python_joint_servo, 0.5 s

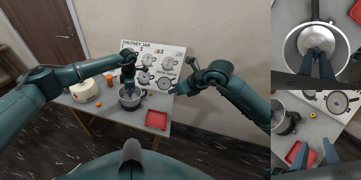R joints 37 49 -32 126 -127 87 24, 466 -191 177, 51 26 -82, 46 -89 1, 32. L joints 80 10 -85 69 -101 89 -27, 531 18 104, 1 0 -100, -100 -8 -1, 15. Torso joints 398. Base. Head -1 44. Camera 111 -2 529, 72 -2 -70, -3 -100 0
right.servo_j([0.645, 0.848, -0.556, 2.205, -2.209, 1.513, 0.427])
right.gripper.move(0.032)
left.servo_j([1.389, 0.174, -1.479, 1.196, -1.765, 1.552, -0.479])
left.gripper.move(0.015)
torso.move(0.398)
base.move(0.000, 0.000, 0.000)
head.move(-0.025, 0.773)

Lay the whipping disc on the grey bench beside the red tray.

right.servo_j([0.713, 0.725, -0.646, 2.157, -2.295, 1.558, 0.469])
left.servo_j([1.451, 0.393, -1.438, 1.451, -1.805, 1.545, -0.322])
left.gripper.move(0.000)
head.move(-0.027, 0.772)
